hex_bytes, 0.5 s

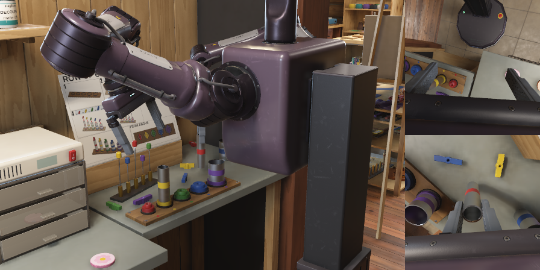R -9 521 1676, 0 100 0, -15 0 99, 28. L -140 351 1151, 37 93 5, -54 26 -80, 110. Base. Camera 654, 0 29 96, 100 1 0

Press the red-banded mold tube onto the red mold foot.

C8456C619800800800FF37FC80D7FE800800800000800800800
